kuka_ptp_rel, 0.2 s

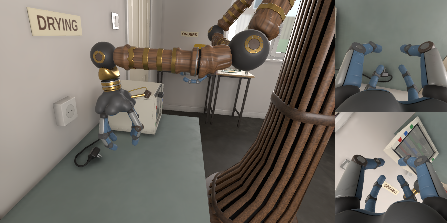R joints 34 45 -138 121 -36 -100 10, 473 39 274, 90 12 -41, -13 99 -1, 60, tips 0 -40 179, 40 0 179, 0 40 179, -40 0 178. L joints 55 28 -53 71 21 -100 -22, 599 479 98, -19 0 -98, -94 27 18, 76, tips 0 48 179, 47 0 179, 0 -48 179, -48 0 179. Torso joints 625. Base. Camera 332 1003 450, 20 -90 -39, -97 -24 6

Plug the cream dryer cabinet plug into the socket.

R: PTP_REL {A1 0.01, A2 0.05, A3 0.31, A4 -0.27, A5 0.35, A6 0.44, A7 -0.01}
R: GRIP(59.6)
L: PTP_REL {A1 -0.57, A2 0.45, A3 0.14, A4 -0.98, A5 0.32, A6 0.40, A7 0.09}
L: GRIP(75.7)
SET_base({forward 10.7, left 2.1, turn_left 0.02})
